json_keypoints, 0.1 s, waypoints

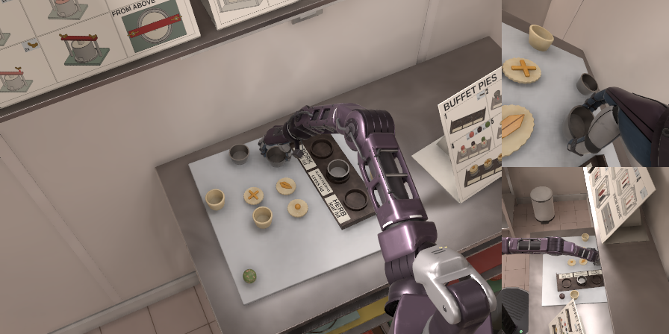R 394 -623 40, 0 0 -100, 97 -26 0, 52, tips 13 6 104, 20 71 106, 5 71 106, -8 34 55, -18 33 50. Base. Camera 239 305 1374, 14 -55 -83, -99 -12 -9
{"arm": {"points": [394.0, -622.9, 160.2, 358.7, -613.5, 40.3, 428.6, -632.1, 40.1], "thumb": [12.7, 5.8, 104.4], "index": [19.9, 70.8, 105.7], "middle": [5.4, 70.5, 105.6], "ring": [-8.0, 34.2, 54.9], "little": [-18.0, 32.6, 49.8]}, "base": [0.0, 0.0, 0.000]}

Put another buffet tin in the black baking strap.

{"arm": {"points": [388.2, -624.5, 179.1, 360.2, -617.9, 59.1, 415.8, -631.8, 59.1], "thumb": [12.7, 12.7, 104.4], "index": [19.9, 67.8, 104.7], "middle": [5.4, 66.5, 104.6], "ring": [-8.0, 34.2, 52.0], "little": [-17.2, 32.4, 48.0]}, "base": [0.1, -0.6, 0.001]}
